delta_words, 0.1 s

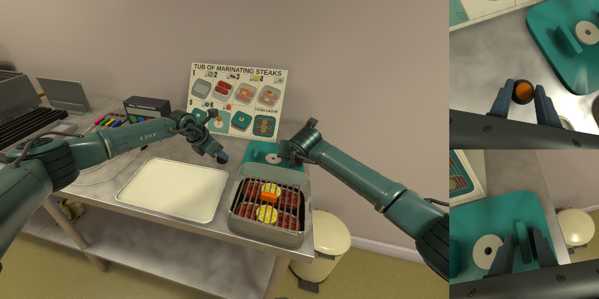R 231 452 535, 17 76 62, 96 2 -29, 29. L -10 454 561, 51 79 34, 56 -1 -83, 32. Base. Head 14 38. Camera 1328, 0 61 79, 100 0 0

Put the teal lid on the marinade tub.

R down 3 tipaway 0 close 7 L right 1 down 4 tipaway 0 close 5 B500500500 E500500
